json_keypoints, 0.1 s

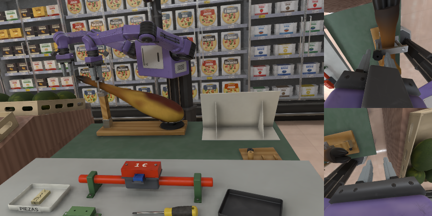R 569 -301 1173, 0 1 -100, 58 -82 0, 33. L 500 -78 1152, -1 0 -100, -97 -23 1, 41. Base. Camera 1244 1258 1383, -65 -70 -29, -71 70 -9
{"right": {"points": [569.0, -302.3, 1292.7, 554.0, -279.8, 1172.8, 584.6, -323.1, 1172.6]}, "left": {"points": [501.5, -77.9, 1272.3, 470.3, -85.2, 1152.7, 530.1, -70.9, 1152.0]}, "base": [0.0, 0.0, 0.000]}

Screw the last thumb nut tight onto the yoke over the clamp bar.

{"right": {"points": [568.9, -302.3, 1292.7, 553.8, -279.8, 1172.8, 584.5, -323.1, 1172.6]}, "left": {"points": [501.7, -78.1, 1291.4, 470.5, -85.4, 1171.7, 530.3, -71.0, 1171.1]}}
